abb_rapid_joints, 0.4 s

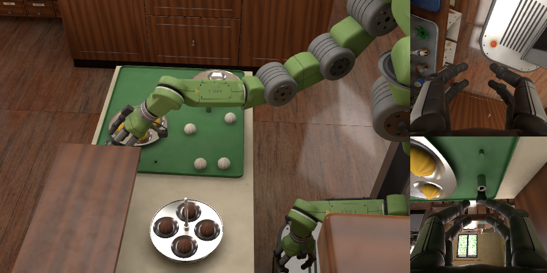R joints -26 39 20 47 140 80 92, 762 60 902, 66 2 -75, -4 100 0, 27, tips 18 -22 146, 18 21 146, -18 21 146, -18 -21 146. L joints -4 -41 15 99 25 -87 50, 213 188 560, 0 0 -100, -94 -34 0, 39, tips 18 27 147, 18 -27 147, -18 -27 147, -18 27 147. Torso joints 642. Base. Camera 397 997 1889, 8 -70 -71, -99 -12 1
T_ROB_R: MoveAbsJ [-26.0,39.0,19.8,47.2,140.3,80.1,91.8], vmax, fine, tool0;
T_ROB_R: g_MoveTo 27.1;
T_ROB_R: Set_thumb [18.4,-22.5,146.5];
T_ROB_R: Set_index [18.4,20.6,146.2];
T_ROB_R: Set_middle [-18.4,21.0,146.0];
T_ROB_R: Set_ring [-18.4,-21.4,146.1];
T_ROB_L: MoveAbsJ [-4.4,-40.9,15.3,98.8,25.5,-87.1,49.6], vmax, fine, tool0;
T_ROB_L: g_MoveTo 38.8;
T_ROB_L: Set_thumb [18.4,27.5,146.8];
T_ROB_L: Set_index [18.4,-27.3,146.6];
T_ROB_L: Set_middle [-18.4,-27.3,146.6];
T_ROB_L: Set_ring [-18.4,27.4,146.6];
Set_torso [642.2];
Set_base [0.0,0.0,0.0];

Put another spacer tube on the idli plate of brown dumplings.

T_ROB_R: MoveAbsJ [-26.5,38.4,19.9,47.8,140.3,79.5,91.9], vmax, fine, tool0;
T_ROB_R: g_MoveTo 29.3;
T_ROB_R: Set_thumb [18.4,-22.9,146.8];
T_ROB_R: Set_index [18.4,22.6,146.6];
T_ROB_R: Set_middle [-18.4,22.5,146.4];
T_ROB_R: Set_ring [-18.4,-23.5,146.4];
T_ROB_L: g_MoveTo 39.2;
T_ROB_L: Set_thumb [18.4,27.7,146.8];
T_ROB_L: Set_index [18.4,-27.9,146.8];
T_ROB_L: Set_middle [-18.4,-27.9,146.8];
T_ROB_L: Set_ring [-18.4,27.7,146.8];
Set_base [-0.1,-0.1,0.0];
